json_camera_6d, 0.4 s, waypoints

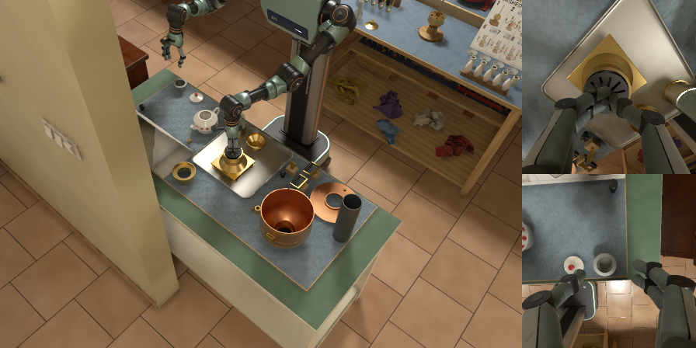R -413 -536 2245, -18 73 66, -76 -53 37, 65, tips 0 -42 145, 12 40 146, -12 40 146. L -119 -117 1999, -3 61 79, -8 -79 60, 0, tips 0 8 146, 12 -6 146, -12 -12 147. Base. Camera 1664, 4 -61 -80
{"right": {"position": [-0.413, -0.536, 2.245], "rotation": [-0.621, 0.437, -0.650, -0.763, -0.528, 0.374], "gripper": 0.065, "thumb": [0.000, -0.042, 0.145], "index": [0.012, 0.040, 0.146], "middle": [-0.012, 0.040, 0.146]}, "left": {"position": [-0.119, -0.117, 1.999], "rotation": [-0.996, 0.050, -0.071, -0.083, -0.793, 0.603], "gripper": 0.000, "thumb": [0.000, 0.008, 0.146], "index": [0.012, -0.006, 0.146], "middle": [-0.012, -0.012, 0.147]}, "base": [0.000, 0.000, 0.000]}

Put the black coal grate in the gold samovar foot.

{"right": {"position": [-0.413, -0.536, 2.245], "rotation": [-0.621, 0.437, -0.651, -0.763, -0.528, 0.374], "gripper": 0.065, "thumb": [0.000, -0.041, 0.145], "index": [0.012, 0.040, 0.146], "middle": [-0.012, 0.040, 0.146]}, "left": {"position": [-0.120, -0.111, 2.008], "rotation": [-0.996, 0.050, -0.072, -0.083, -0.793, 0.603], "gripper": 0.000, "thumb": [0.000, 0.005, 0.145], "index": [0.012, -0.005, 0.146], "middle": [-0.012, -0.007, 0.145]}, "base": [0.000, 0.000, 0.000]}
